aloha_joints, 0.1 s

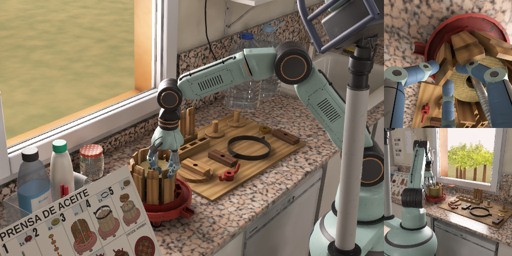R joints -37 30 80 -3 64 54, 457 339 178, 2 2 -100, 96 -27 1, 27, tips 0 -23 146, 18 11 146, -18 10 146. Torso joints 306. Base. Camera -494 1439 1060, 55 -70 -45, -77 -63 4
[-0.640, 0.527, 1.400, -0.056, 1.110, 0.935, 0.19, 0.000, -0.023, 0.146, 0.018, 0.011, 0.146, -0.018, 0.010, 0.146, 0.306, 0.000, 0.000, 0.000]

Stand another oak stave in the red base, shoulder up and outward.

[-0.634, 0.488, 1.384, -0.054, 1.163, 0.926, 0.27, 0.000, -0.028, 0.146, 0.024, 0.014, 0.146, -0.024, 0.014, 0.146, 0.306, 0.000, 0.000, 0.000]
